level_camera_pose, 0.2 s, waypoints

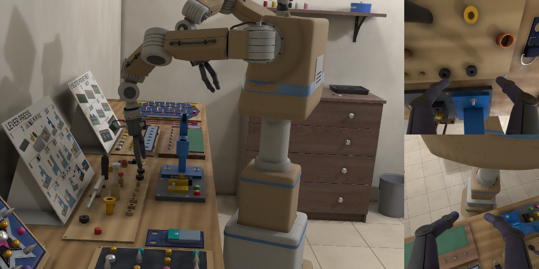R 61 282 1849, 49 86 -15, -32 1 -95, 47, tips 0 -33 146, 0 32 146. L -177 512 1652, 21 98 -1, 1 0 100, 90, tips 0 56 146, 0 -51 147. Base. Camera 562, 1 24 97, 100 -5 0
R515571712549586485468501405047t500500500i500500500 L456628663521598499501500600090t500500500i500500500 B500500500

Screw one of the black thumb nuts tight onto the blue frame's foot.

R515571712549586485468501405048 L455629663520598499501500600074t500493500i500511500
